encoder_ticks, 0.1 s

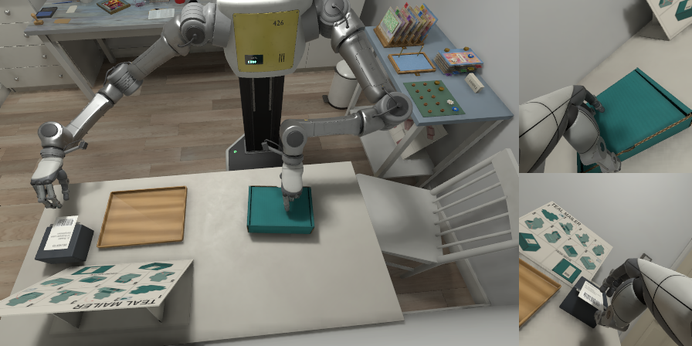R joints -5 59 14 60 -50 34 102, 558 -749 118, 58 0 -81, 81 -1 58, 35, tips 14 25 134, 25 76 135, 7 77 135, -11 43 71. L joints 61 36 -75 117 34 -88 89, 593 27 93, -7 2 -100, -100 5 7, 61, tips 10 2 134, 16 -103 136, 7 -48 71, -11 -45 63. Torso joints 729. Base. Camera 963 -89 873, -51 3 -86, 8 100 -1
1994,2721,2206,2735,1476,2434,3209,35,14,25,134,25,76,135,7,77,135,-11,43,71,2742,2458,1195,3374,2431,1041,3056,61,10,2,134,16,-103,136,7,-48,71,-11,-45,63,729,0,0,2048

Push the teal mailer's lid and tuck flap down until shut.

1997,2720,2204,2734,1475,2432,3210,35,15,25,134,25,77,135,7,76,135,-11,44,71,2742,2456,1196,3368,2448,1043,3050,46,10,2,134,18,-94,137,7,-48,71,-11,-45,63,728,0,0,2048
